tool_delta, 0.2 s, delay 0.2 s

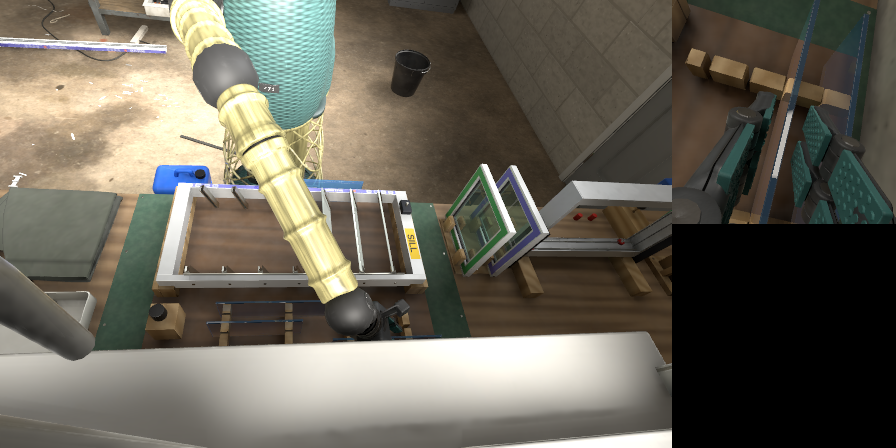R 242 773 228, 57 82 5, 7 1 -100, 25. Base. Camera 1648, 12 82 56, 99 -15 0

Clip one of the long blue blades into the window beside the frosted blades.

R492500511500500500500 B500500500
